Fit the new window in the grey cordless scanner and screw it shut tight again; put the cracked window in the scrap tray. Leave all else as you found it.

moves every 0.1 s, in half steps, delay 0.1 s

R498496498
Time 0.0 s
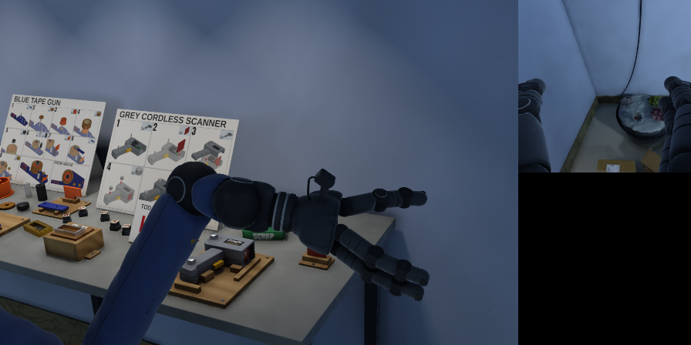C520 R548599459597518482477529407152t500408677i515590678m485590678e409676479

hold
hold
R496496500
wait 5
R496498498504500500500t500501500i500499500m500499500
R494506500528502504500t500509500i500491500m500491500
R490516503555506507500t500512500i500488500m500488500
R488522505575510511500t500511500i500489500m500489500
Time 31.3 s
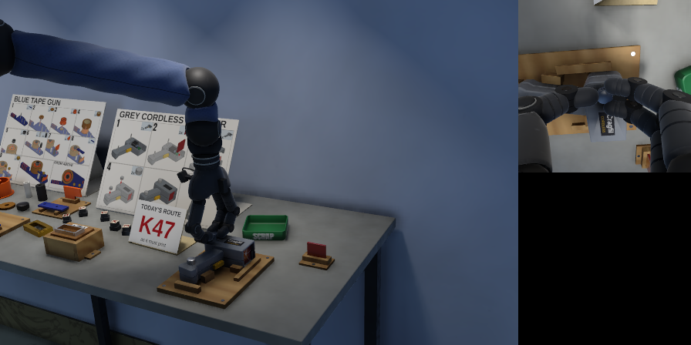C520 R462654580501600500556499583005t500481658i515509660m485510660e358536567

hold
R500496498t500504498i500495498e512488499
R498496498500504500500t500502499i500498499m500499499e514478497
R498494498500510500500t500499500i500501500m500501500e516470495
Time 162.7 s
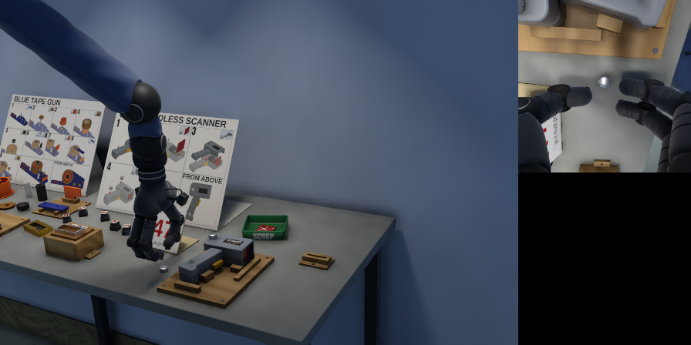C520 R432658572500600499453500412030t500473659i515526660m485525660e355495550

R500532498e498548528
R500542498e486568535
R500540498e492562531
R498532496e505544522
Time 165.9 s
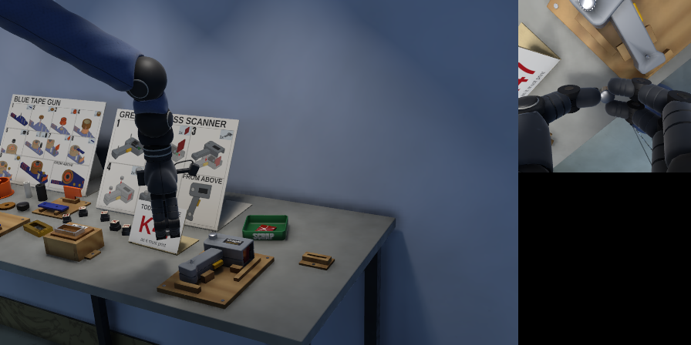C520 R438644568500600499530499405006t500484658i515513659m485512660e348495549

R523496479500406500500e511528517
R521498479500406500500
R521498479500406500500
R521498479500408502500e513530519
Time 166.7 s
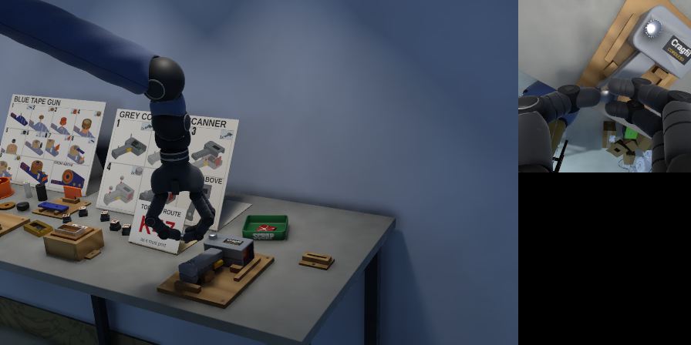C520 R448644559500600499599500510006t500484658i515513659m485512660e351506555

R523498479500406500500e519532517
R521506481500416500500e519534517
R515520485500438500500e519538519
R507528490500462500500e517534517
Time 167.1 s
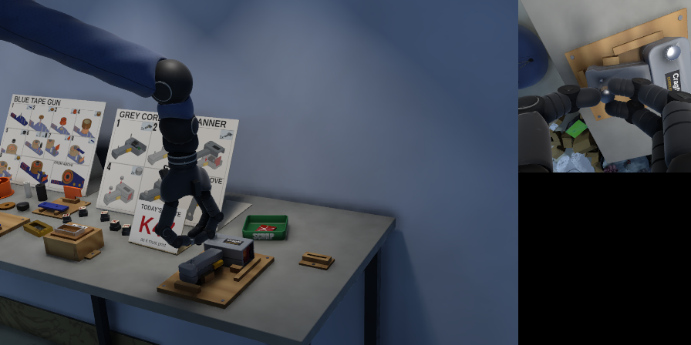C520 R453645556501600499574500568005t500484658i515513659m485511660e353511558

R502516494500482500500e513522511
hold
hold
hold
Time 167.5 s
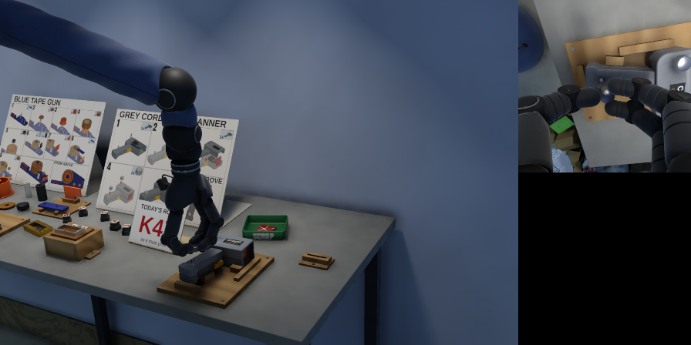C520 R453649555500600499565500576005t500484658i515513659m485511660e355515560

R494504496500492500500
R490512497502484500500
R488516495502482500500
R488514495502482500500
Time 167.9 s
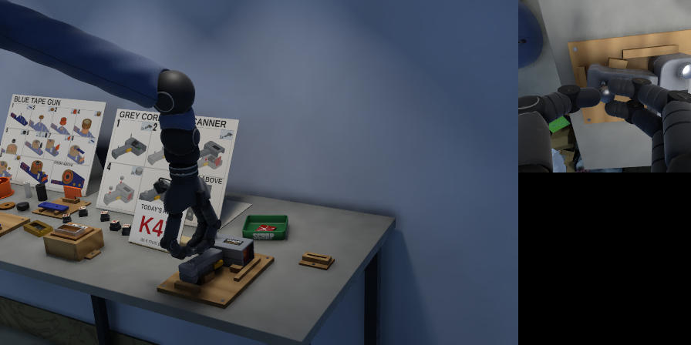C520 R452651555500600500559500581005t500484658i515513659m485511660e354517560

R492510497
R496506496500496500500
R498506496
R498506498
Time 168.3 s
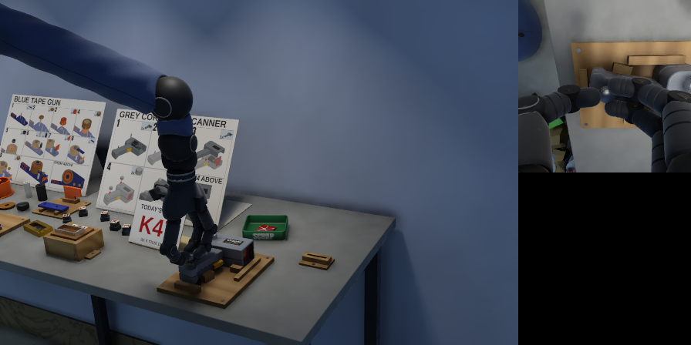C520 R451653554500600500553500585005t500484658i515513659m485511660e353519561

R500506498t500504499i500495498
R500504498
R500502498
hold
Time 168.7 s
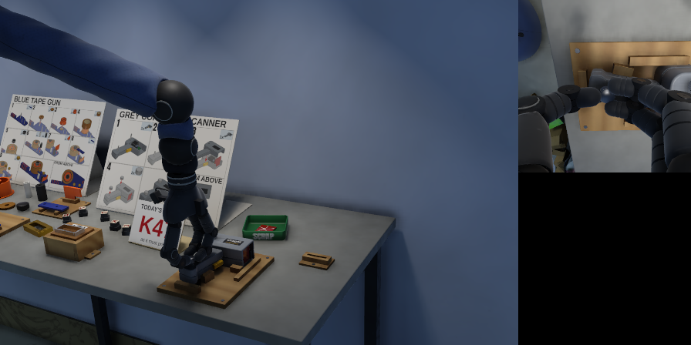C520 R451655554500600500554500584005t500484659i515513660m485511660e353521562

hold
R498498498500514498500t500503499i500497498m500498499
R498498500500534498500e504492498
R498498500500562500500t500503498
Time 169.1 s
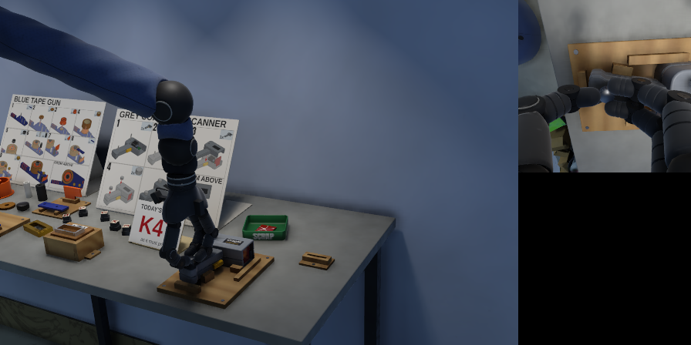C520 R451655554501600500559499580006t500484659i515512659m485511660e353521562

R500498500500586500500t500504498i500496498
R500496498500598500500m500497499e514484497
R498496498500600498500t500505498e516478493
R498498498500600500500i500495498
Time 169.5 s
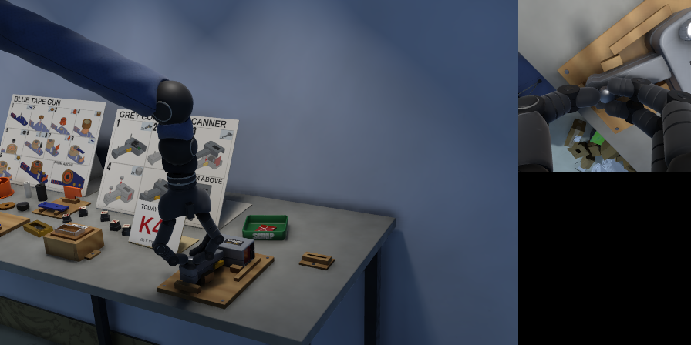C520 R451655554501600500595500530006t500483659i515512659m485511660e355517561

R498496498502600500500m500496498
R500496498502598498500e520478493
R498496498500598498500
R498496496500600500500
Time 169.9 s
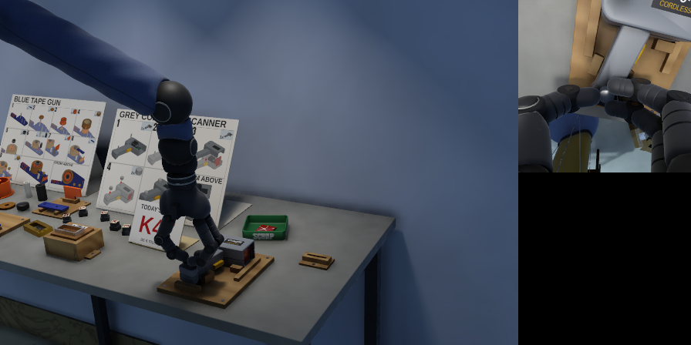C520 R451655555501600500591499459005t500484659i515512660m485511660e358511559

R498498496500600500500e524480494
R498498498500600500500
R498496496500600500500
R498496496502600500500e527478490
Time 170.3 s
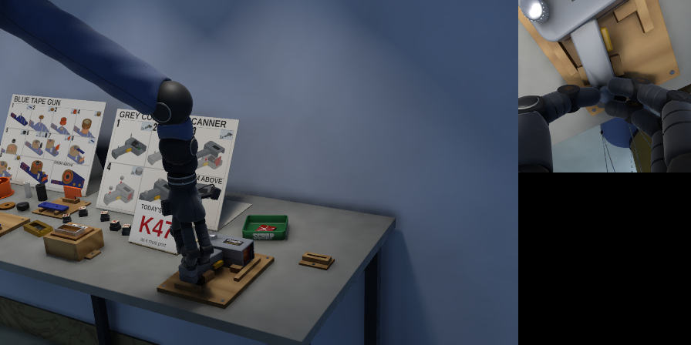C520 R451655555500600499540499409005t500483659i515512660m485511660e361505557

R498496496502598500500
R498496496500598500500e527476490
R496496496500600500500
R496496496502600500500
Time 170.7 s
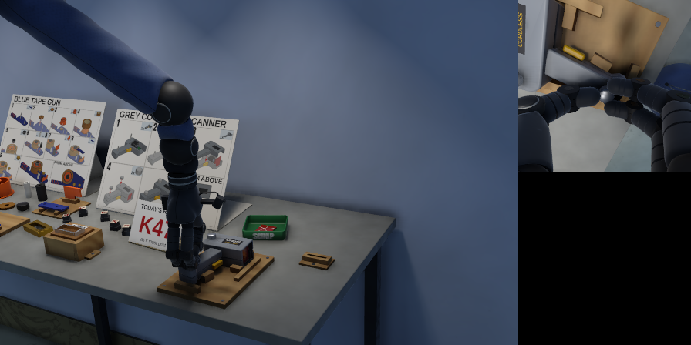C520 R451655555500600499470500405005t500483659i515512660m485510660e365499554

R496496496502600500500e529478488
R496496496500600500500
R496496496500600500500e529478488
R496496498500600500500
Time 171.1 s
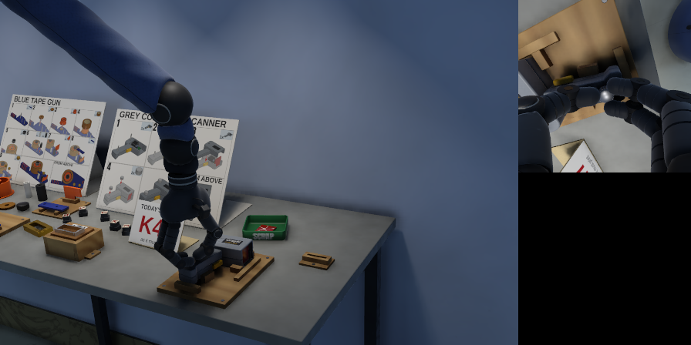C520 R452655555500600500413500450005t500483659i515512660m485510660e370494551

R496496498502600500500
R496496498502600500500e529480486
R494496498502598500500
R496496498500600500500t500506497m500498499e531480486
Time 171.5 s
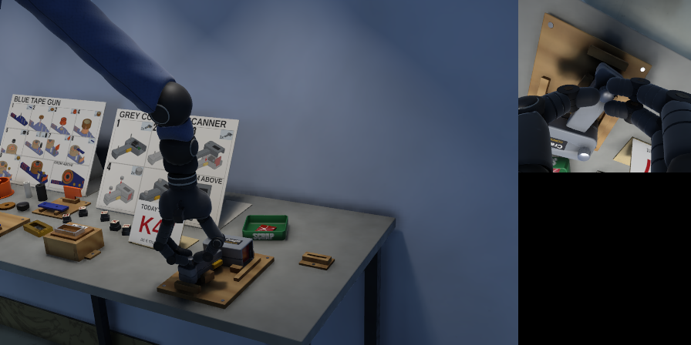C520 R451655555500600500402500521005t500483659i515512660m485510660e375488548

R496496498500598500500
R496496498502598500500
R496496500502598500500e531484486
R496496500500598500500
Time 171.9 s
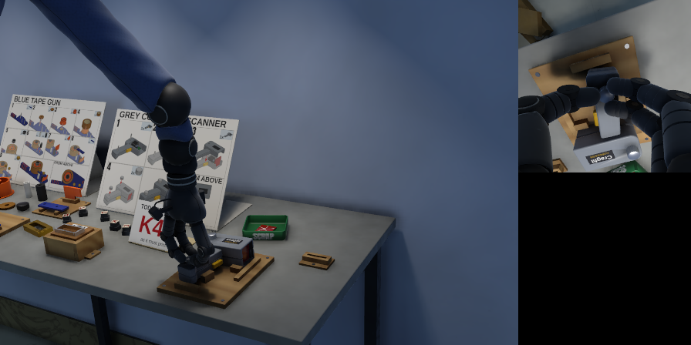C520 R451655554501600501441500581005t500483659i515512660m485511660e380483545

R498496500500600500500e535484486
R498496500500588500500
R498496500500552500500
hold
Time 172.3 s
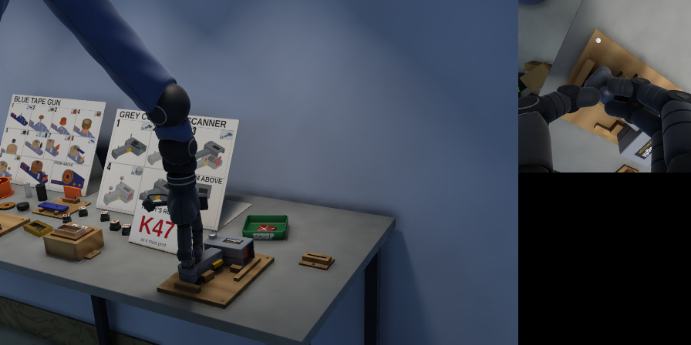C520 R451655554500600500503500600005t500483659i515512660m485511660e386479541

hold
hold
R498496498m500498499
Rt500502499i500498499m500499500
R498494498502492498500t500499500i500501500m500501500
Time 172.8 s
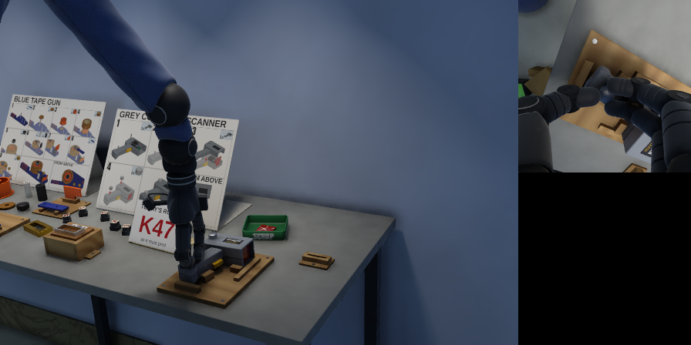C520 R451655554501600500506500600005t500483659i515512660m485511660e387479540

R498492498502478498500t500498500i500502500m500502500
R498492498500448500500t500497500i500503500m500503500
R498494498498418500500t500496500i500504500m500504500e489520517
R500496498498402500500t500492501i500509500m500511500
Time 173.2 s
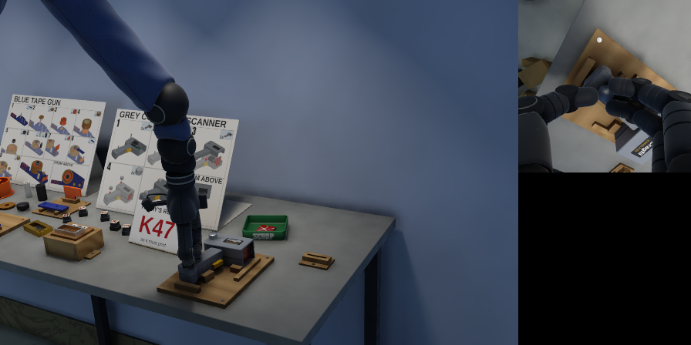C520 R451655554501600501487500599010t500481659i515514660m485513660e384479541

R500498498500398500500t500495500
R498498498500398500500t500497499i500506500m500507500
R498498496500398500500t500500499e483528521
R498496498500400500500
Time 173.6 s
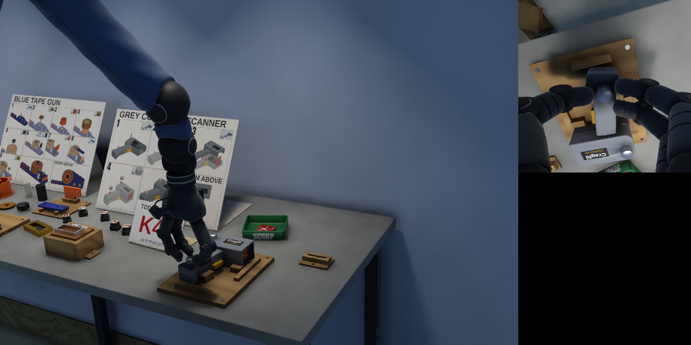C520 R451655554501600500424500565025t500475659i515522660m485523660e378484545

R502496496500400500500
R500498498500400500500e485532519
R498498498500400500500
R498498498498398500500
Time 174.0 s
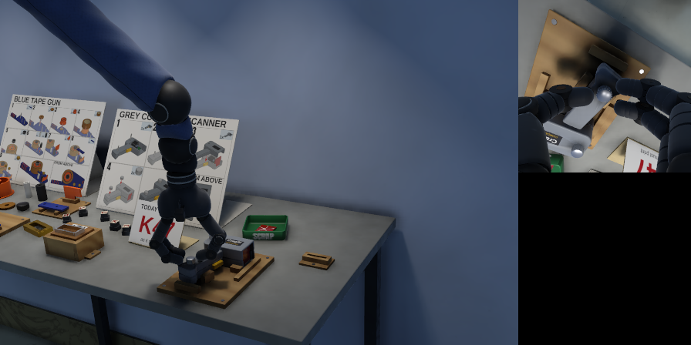C520 R451654554500600500400500496025t500475659i515523660m485523660e374489548

R498496498500398500500e485530519
R500498498500400500500
R500498496500400500500e489530517
R498498498500398500500
